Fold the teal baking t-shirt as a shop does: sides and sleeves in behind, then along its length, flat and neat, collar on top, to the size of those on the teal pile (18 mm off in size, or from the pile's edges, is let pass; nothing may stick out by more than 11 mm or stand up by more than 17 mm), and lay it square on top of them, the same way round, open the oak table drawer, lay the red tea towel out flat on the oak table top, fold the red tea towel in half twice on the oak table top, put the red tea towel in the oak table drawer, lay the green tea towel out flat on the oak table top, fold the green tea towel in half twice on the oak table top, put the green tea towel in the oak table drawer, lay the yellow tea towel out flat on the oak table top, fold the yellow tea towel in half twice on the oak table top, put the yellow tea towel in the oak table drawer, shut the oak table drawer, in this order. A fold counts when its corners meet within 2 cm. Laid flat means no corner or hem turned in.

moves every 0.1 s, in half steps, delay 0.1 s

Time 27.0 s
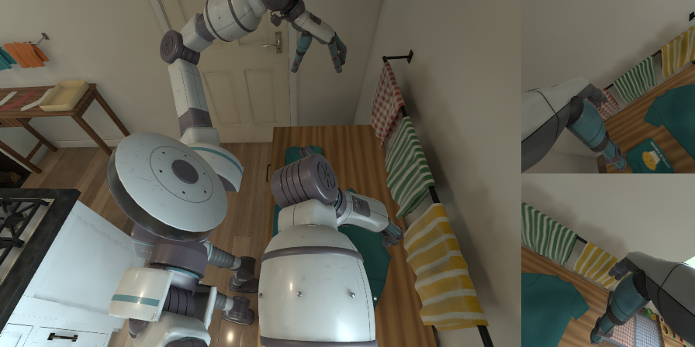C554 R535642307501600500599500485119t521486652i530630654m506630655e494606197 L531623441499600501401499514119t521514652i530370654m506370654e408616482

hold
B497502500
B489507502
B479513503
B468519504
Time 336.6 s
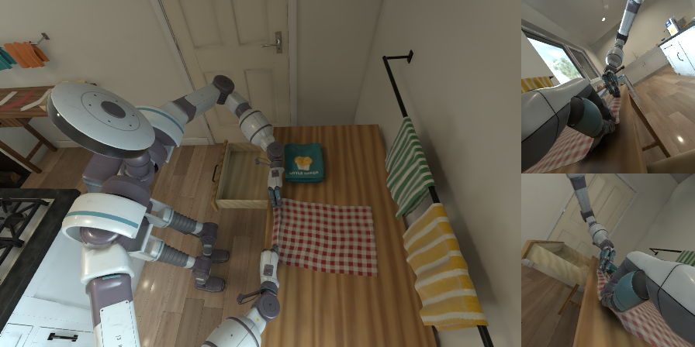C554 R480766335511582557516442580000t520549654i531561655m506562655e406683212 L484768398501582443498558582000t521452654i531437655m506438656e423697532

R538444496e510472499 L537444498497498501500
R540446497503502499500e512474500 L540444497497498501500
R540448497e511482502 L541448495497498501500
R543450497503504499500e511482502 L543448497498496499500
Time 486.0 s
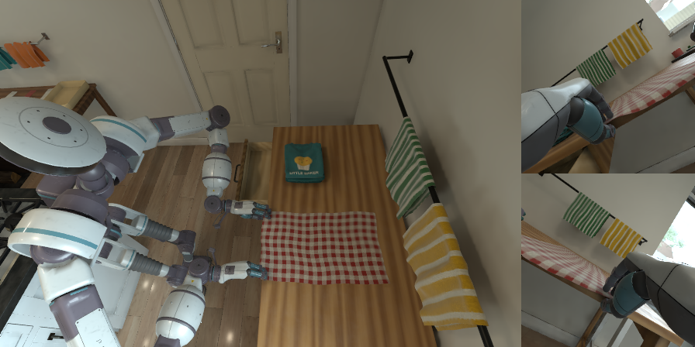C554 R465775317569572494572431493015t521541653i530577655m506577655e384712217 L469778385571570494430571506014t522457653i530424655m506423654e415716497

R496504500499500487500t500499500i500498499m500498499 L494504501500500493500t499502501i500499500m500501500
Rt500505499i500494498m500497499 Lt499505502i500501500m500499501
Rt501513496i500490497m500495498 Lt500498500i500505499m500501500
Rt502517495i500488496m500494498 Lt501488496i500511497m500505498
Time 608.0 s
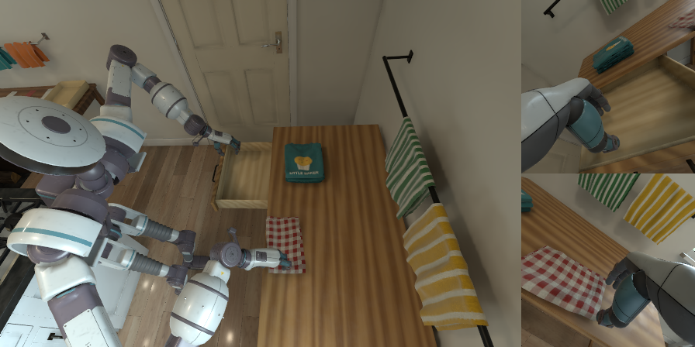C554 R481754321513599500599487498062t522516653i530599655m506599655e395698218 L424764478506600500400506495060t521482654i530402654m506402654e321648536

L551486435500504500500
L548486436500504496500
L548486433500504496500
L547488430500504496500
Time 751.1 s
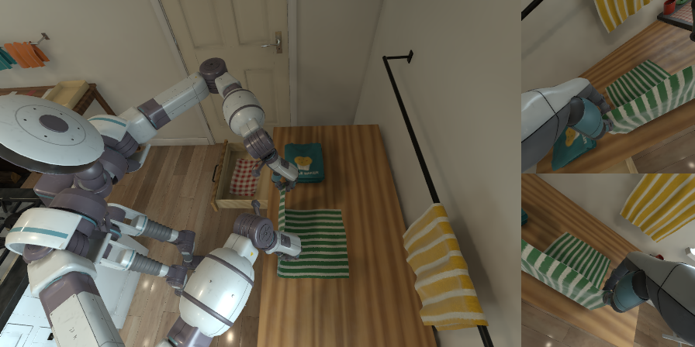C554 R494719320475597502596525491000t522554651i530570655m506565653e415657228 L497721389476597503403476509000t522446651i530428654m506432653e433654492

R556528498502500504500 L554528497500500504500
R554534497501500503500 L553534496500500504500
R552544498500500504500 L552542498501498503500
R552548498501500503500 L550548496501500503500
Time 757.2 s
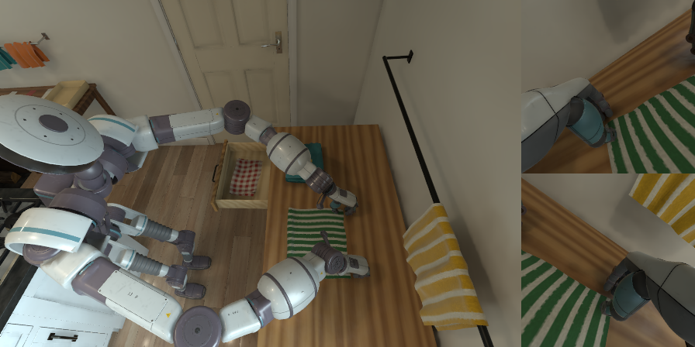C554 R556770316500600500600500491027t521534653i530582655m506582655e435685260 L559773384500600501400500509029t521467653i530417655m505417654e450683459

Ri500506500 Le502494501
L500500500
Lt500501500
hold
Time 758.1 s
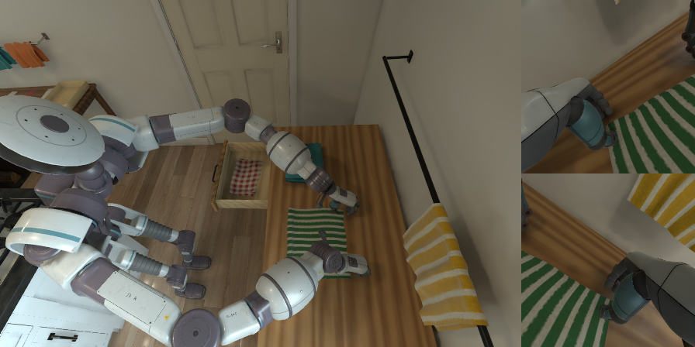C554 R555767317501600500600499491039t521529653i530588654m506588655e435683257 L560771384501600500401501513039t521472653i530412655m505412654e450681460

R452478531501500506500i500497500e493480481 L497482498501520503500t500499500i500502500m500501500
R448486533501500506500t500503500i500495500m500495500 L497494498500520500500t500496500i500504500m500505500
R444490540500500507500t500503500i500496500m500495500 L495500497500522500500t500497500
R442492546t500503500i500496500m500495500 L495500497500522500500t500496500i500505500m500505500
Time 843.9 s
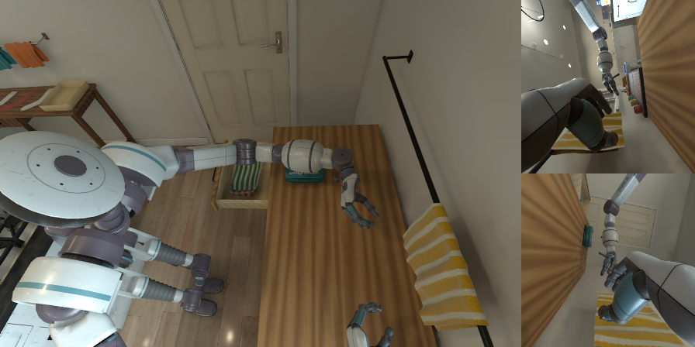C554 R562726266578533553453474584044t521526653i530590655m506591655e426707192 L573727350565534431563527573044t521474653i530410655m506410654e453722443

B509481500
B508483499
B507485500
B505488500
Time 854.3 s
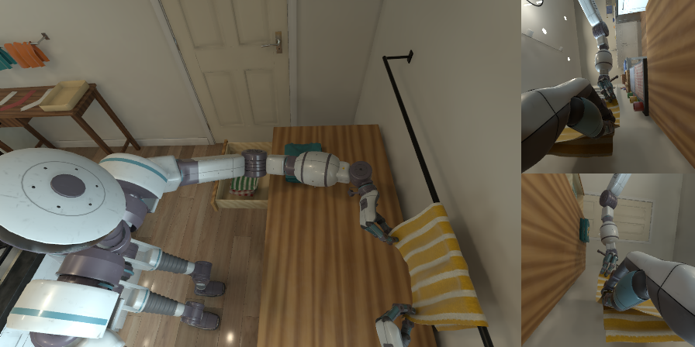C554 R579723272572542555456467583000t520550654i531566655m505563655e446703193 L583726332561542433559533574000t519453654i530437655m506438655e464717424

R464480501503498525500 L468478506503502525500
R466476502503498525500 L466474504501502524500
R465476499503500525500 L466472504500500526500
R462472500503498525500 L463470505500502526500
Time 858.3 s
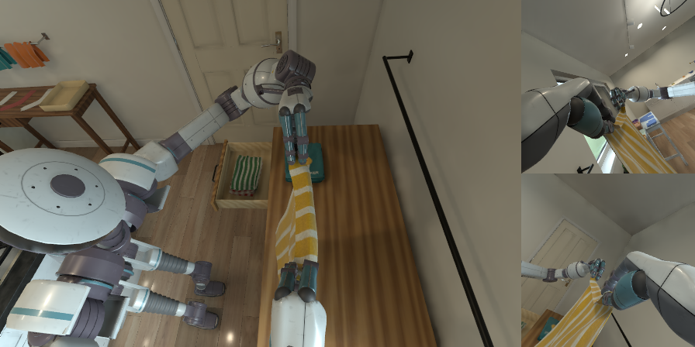C554 R500610275514564575511423563000t520550654i531566655m505563655e413648160 L504613340500565424500576565000t519452654i530438655m506438655e449667462

hold
hold
hold
B497504500
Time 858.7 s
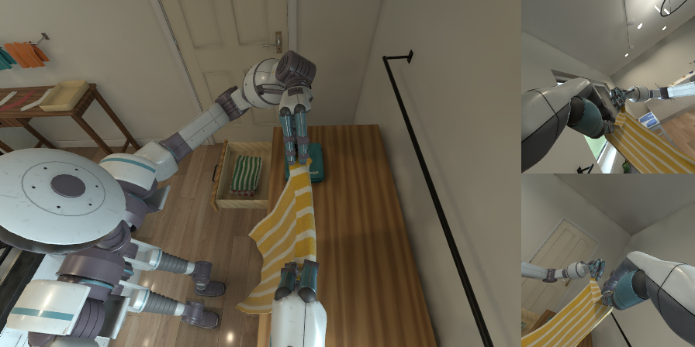C554 R500610275514564575511423563000t520550654i531566655m505563655e413648160 L505613340500564423500577564000t519452654i530438655m506438655e449667462

B493509501
B488515501
B483521502
B479526502
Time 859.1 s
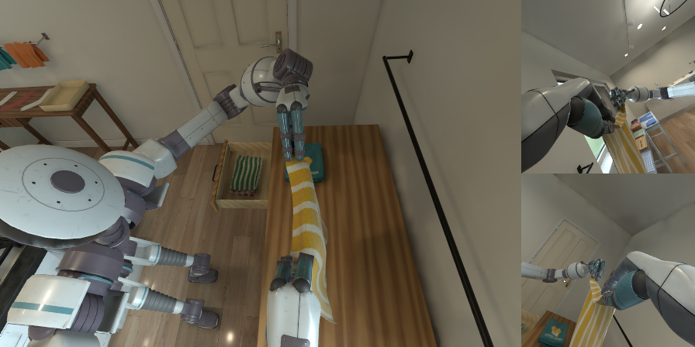C554 R498611279513564576511423563000t520550654i531566655m505563655e411648163 L502613344500565424500576565000t519452654i530438655m506438655e447667466

B476530502
B473532502
L500500500 B472534502
B471535502
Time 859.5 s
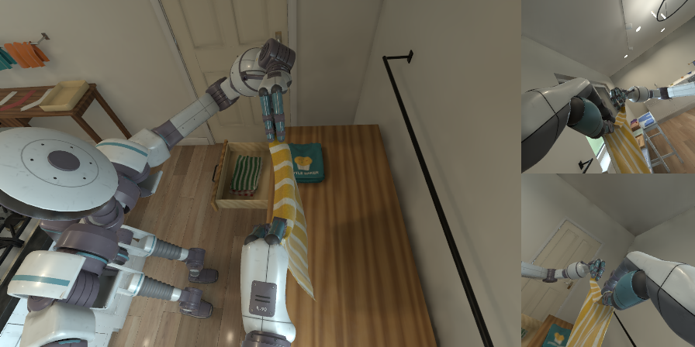C554 R488610295513564576510423563000t520550654i531566655m505563655e403648177 L492613360501564424500576564000t519452654i530438655m506438655e437667480

B471536502
B472534503
B474532503
B477529502
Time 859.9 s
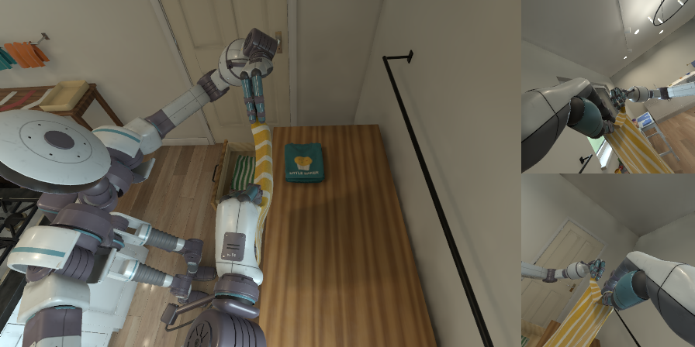C554 R477610313513564576510423564000t520550654i531566655m505563655e393648194 L481613378501564423499577564000t519452654i530438655m506438655e425667497

B480525501
B484520501
B488514501
B493508501
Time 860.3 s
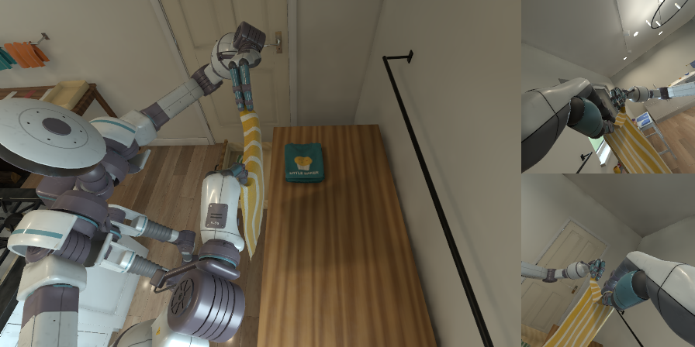C554 R470610325512564576509423564000t520550654i531566655m505563655e386648206 L473613390502564423499577564000t519452654i530438655m506438655e416667510

hold
hold
hold
hold
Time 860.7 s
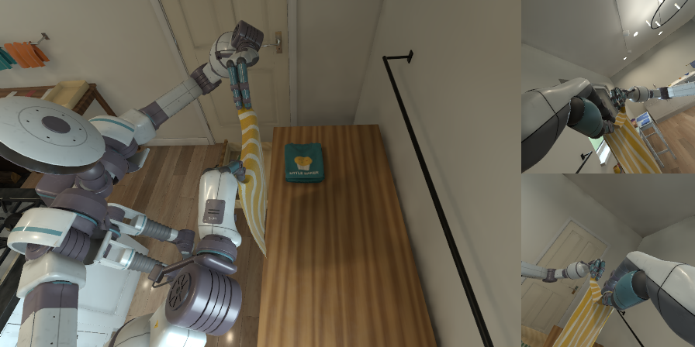C554 R470610326512564576509423564000t520550654i531566655m505563655e385648209 L473613390502564424499577564000t519452654i530438655m506438655e414667512

hold
hold
hold
hold
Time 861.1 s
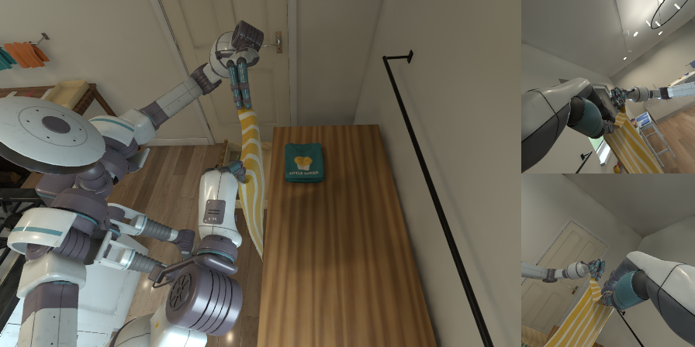C554 R469610326512564576509423564000t520550654i531566655m505563655e385648209 L473613391502564423499577564000t519452654i530438655m506438655e415667512

hold
hold
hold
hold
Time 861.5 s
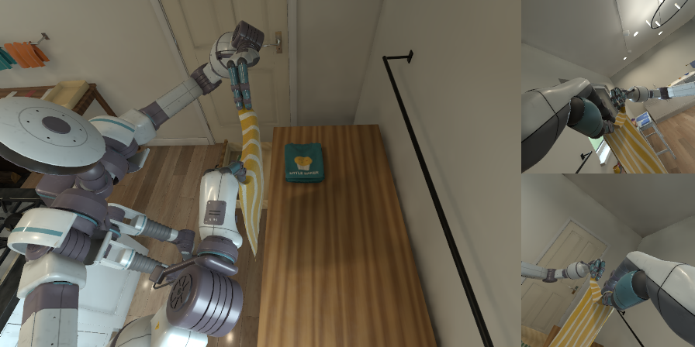C554 R470610326512564576509423564000t520550654i531566655m505563655e385648209 L473613390502564424499576564000t519452654i530438655m506438655e415667512

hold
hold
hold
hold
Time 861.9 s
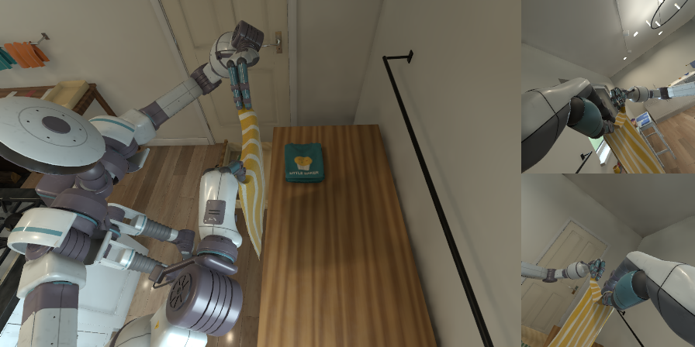C554 R470610326512564576509423564000t520550654i531566655m505563655e385648209 L473613390502564424499577564000t519452654i530438655m506438655e415667512

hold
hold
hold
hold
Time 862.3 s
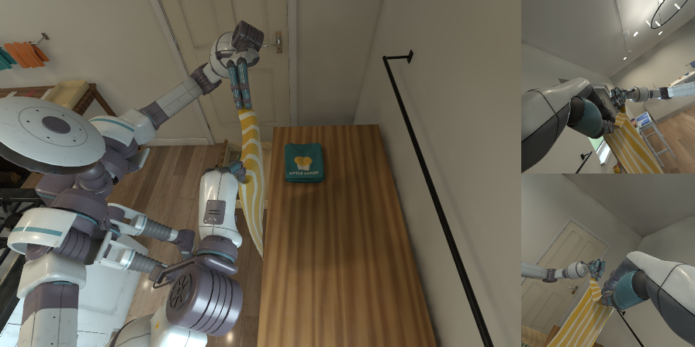C554 R470610326512564576509423564000t520550654i531566655m505563655e385648209 L473613390502564424499577564000t519452654i530438655m506438655e415667512

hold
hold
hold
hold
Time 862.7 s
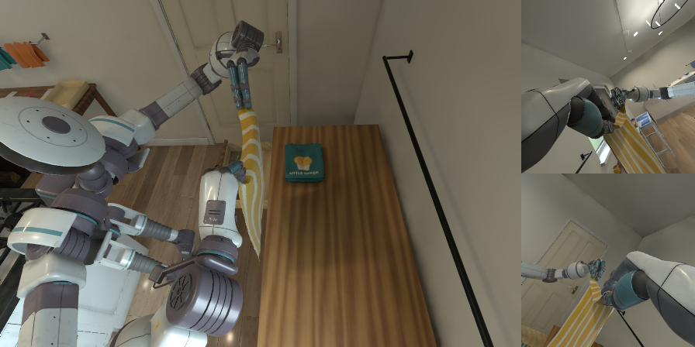C554 R470610326512564576509423564000t520550654i531566655m505563655e385648209 L473613390502564424499577564000t519452654i530438655m506438655e415667512

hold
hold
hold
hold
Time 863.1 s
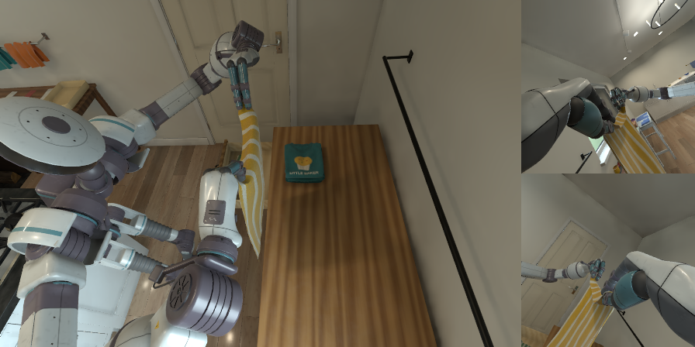C554 R470610326512564576509423564000t520550654i531566655m505563655e385648209 L473613390502564424499577564000t519452654i530438655m506438655e415667512

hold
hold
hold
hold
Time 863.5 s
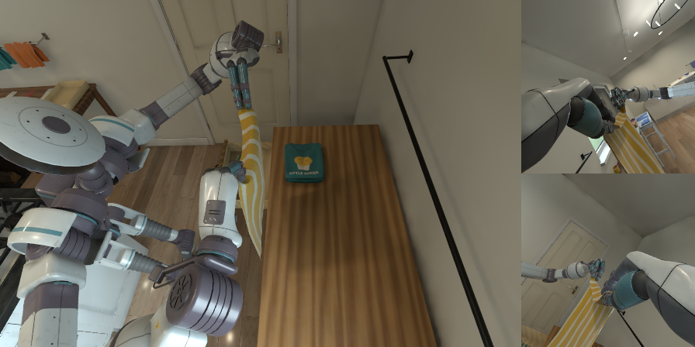C554 R470610326512564576509423564000t520550654i531566655m505563655e385648209 L473613390502564424499577564000t519452654i530438655m506438655e415667512

R500502500500502500500 L506502499500502500500
R501504498502504501500 L513502499500506500500
R508506495502504501500 L518504497
R517510496 L521506497500500500500
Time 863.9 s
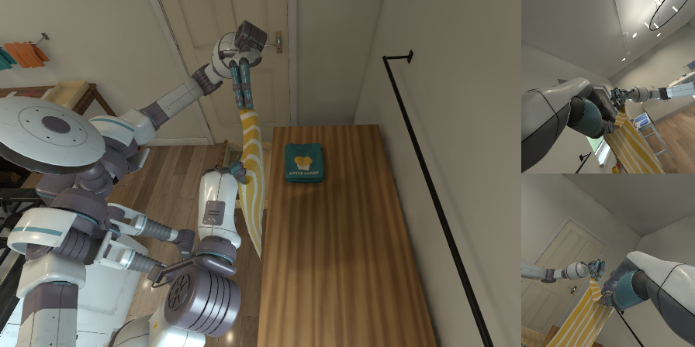C554 R470611326513564576511423563000t520550654i531566655m505563655e384648208 L474613390500564423500577564000t519452654i530438655m506438655e416667511

R525510497500502500500 L525510497500496500500
R530510498500504500500 L530512498500496500500
R535514497500506500500 L535514497500496500500
R541518495500506500500 L541516495500494500500
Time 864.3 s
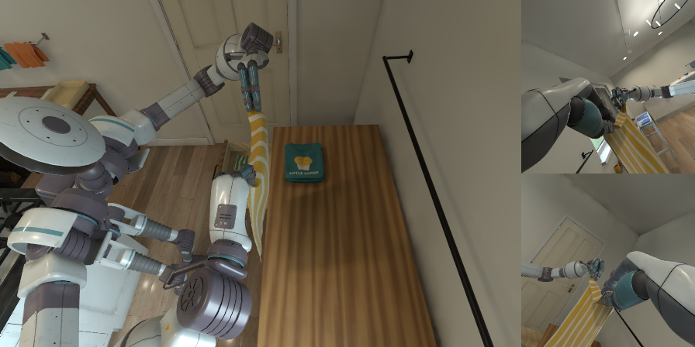C554 R476613325515564576512423563000t520550654i531566655m505563655e386649209 L480615390501564423499577564000t519452654i530438655m506438655e418668509

R548518493500506500500 L548518493500494500500
R552518493500506500500 L552518493500492500500
R556520494500508500500 L556520494499492502500
R559524493501508498500 L561522494498492499500
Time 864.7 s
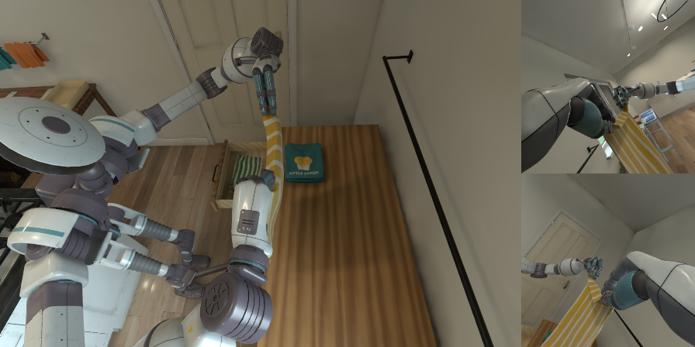C554 R486617324518564575515423562000t520550654i531566655m505563655e390650211 L491619388504564423496577564000t519452654i530438655m506438655e421669506

R565524492501508498500 L565524492498492499500
R569526489500510500500 L570526491498490499500
R573526490500510500500 L573528490500490500500
R575530491501510498500 L575528491500490500500
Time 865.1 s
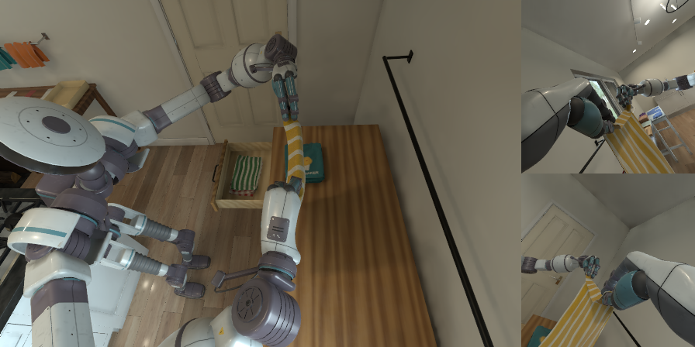C554 R501622322522563574519423560000t520550654i531566655m505563655e396652215 L505625386509563423492577563000t519452654i530438655m506438655e426671501

R576530492501510498500 L575528491498488499500
R578530490501512498500 L579530492498488499500
R578530490500512500500 L579528492498488499500
R580530490500512500500e530504527 L580528490498488499500
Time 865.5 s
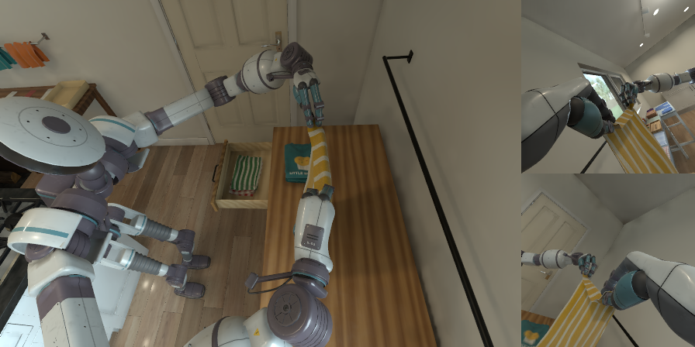C554 R520630319528563573523422558000t520550654i531566655m505563655e406655221 L524632384515562423487578561000t519452654i530438655m506438655e434673492

R580530490501512498500e535504530 L582530491500488500500
R580530490501512498500 L582530491501488498500
R581532488501512498500 L580530490501488498500
R580528490501512498500 L579526492498488499500
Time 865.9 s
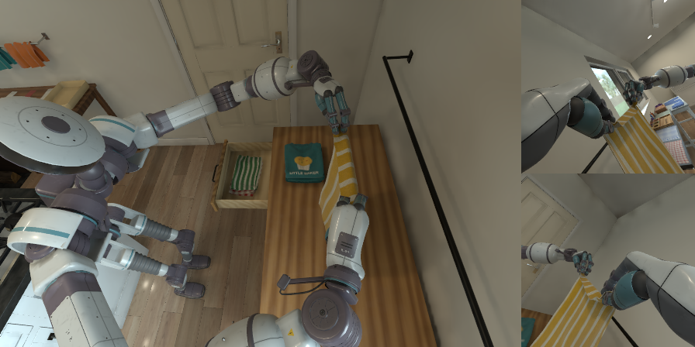C554 R538636317534562571527421555000t521551654i531566655m505563655e414657229 L542638382521562425483578560000t519452654i530438655m506438655e440673483

R578528490500510500500 L576528492498488499500
R575526491500510500500 L575528491499490497500
R572526492499512497500 L572526492499490497500
R570526491499512497500 L569524492500488500500
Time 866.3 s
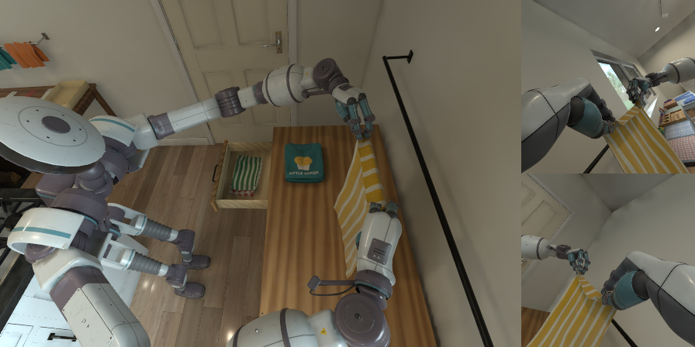C554 R552642315538561569531421553000t521551654i531566655m505563655e421658237 L557644380525561425480579558000t519452654i530438655m506438655e445674474

R566524490501510498500 L566522493500488500500
R562522492501510498500 L564520493501490498500
R558522492498510499500 L558520495501492498500
R552518493498508499500 L554518494501492498500
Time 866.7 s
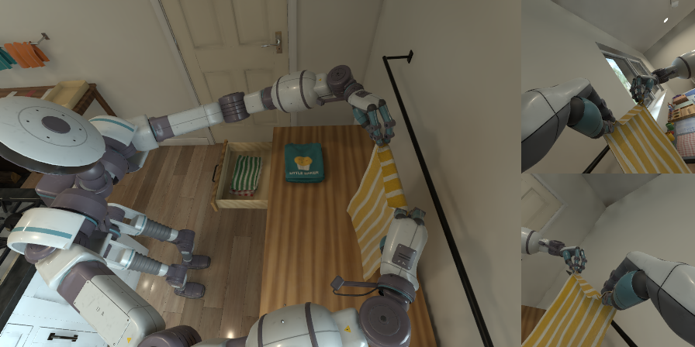C554 R567647313543560567533420550000t521551654i531566655m505563656e429660247 L571649378530561427476579556000t519452654i530438655m506438655e450672463

R548516493500508500500 L548518495500492500500
R544516495500508500500 L544514495500492500500
R538512496 L538512496501492498500
R532510494499506497500 L533510497501494498500
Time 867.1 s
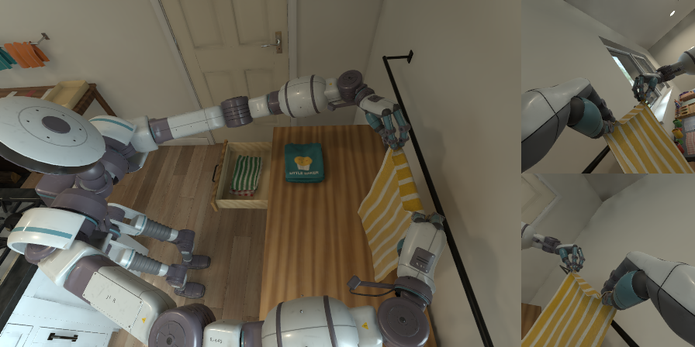C554 R577651312546560565536420549000t521551654i531566655m505563656e436660259 L582653377533561428474579555000t519452654i530438655m506437655e454669451

R527508496 L526510500500494500500
R520506494500504500500 L520506499
R513502499 L513504499
R508502498 L507502500501498498500
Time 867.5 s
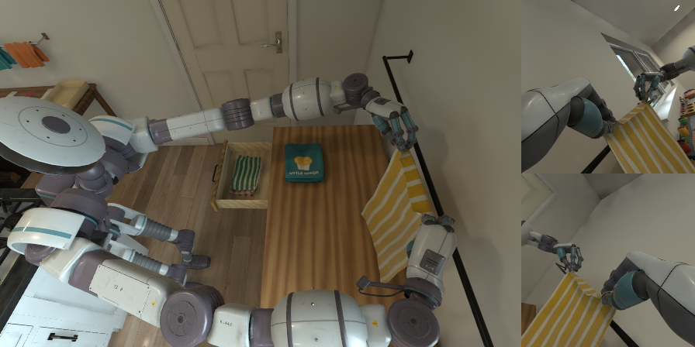C554 R582653311548560565536420548000t521551654i531566655m505563656e440659268 L587655377535560428473580554000t519452654i530438655m506437655e456666444

hold
hold
hold
hold
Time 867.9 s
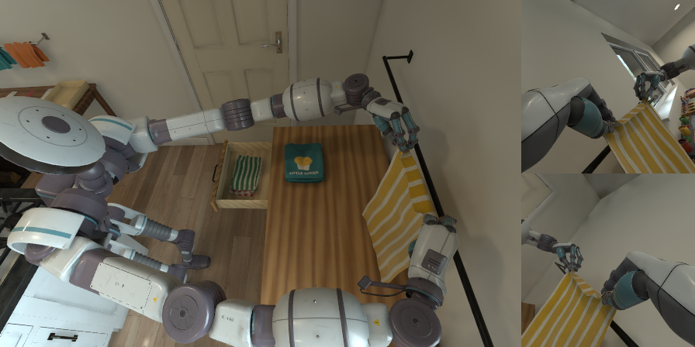C554 R583653311548560564536420548000t521551654i531566655m505563656e441658271 L588655376536560429473580554000t519452654i530438655m506437655e456665442

hold
hold
hold
hold
